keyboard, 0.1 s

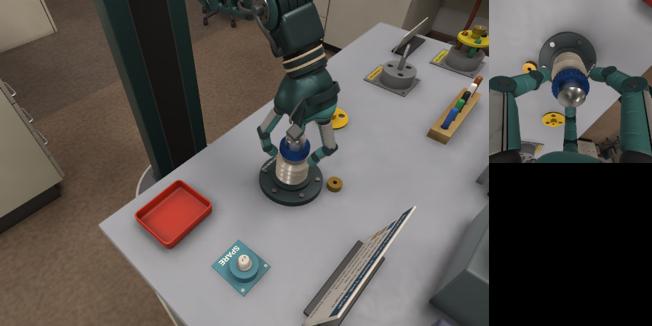R 82 415 413, -5 100 5, -68 -7 73, 63, tips 0 -40 152, 34 20 153, -34 20 153. Base. Camera 516, -2 74 67, 100 2 0

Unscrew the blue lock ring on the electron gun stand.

-
